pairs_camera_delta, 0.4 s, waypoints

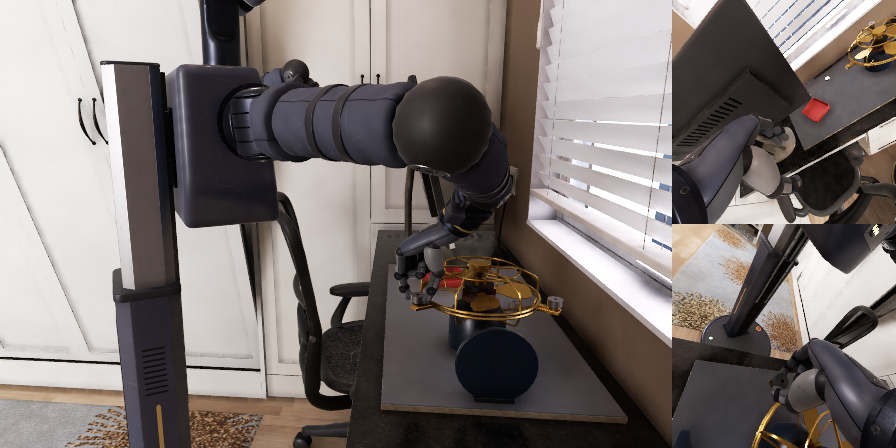R 142 122 826, 2 97 23, -85 -11 51, 7, tips 16 31 124, 15 63 125, 7 43 68, -10 40 60, -21 40 54. L -2 -203 1276, 1 97 24, -100 -1 9, 56, tips 15 -11 124, 23 -83 125, 7 -82 125, -10 -40 66, -21 -39 60. Base. Camera 454, -2 -97 -23

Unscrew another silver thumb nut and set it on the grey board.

R: position x=+0 y=+0 z=+0 rotation rx=-1.2 ry=-46.8 rz=-11.5 grip=-7 thumb thumb_x=+0 thumb_y=+18 thumb_z=-6 index index_x=+3 index_y=-17 index_z=-5 middle middle_x=+0 middle_y=+1 middle_z=-5 ring ring_x=+0 ring_y=+1 ring_z=-3 little little_x=+0 little_y=+1 little_z=-3 | L: position x=+0 y=+0 z=+0 grip=+1 thumb thumb_x=+0 thumb_y=+0 thumb_z=+0 index index_x=+0 index_y=+0 index_z=+0 middle middle_x=+0 middle_y=+0 middle_z=+0 ring ring_x=+0 ring_y=+0 ring_z=+1 little little_x=+1 little_y=+0 little_z=+0 | base forward=+0 left=+0 turn_left=+0.0
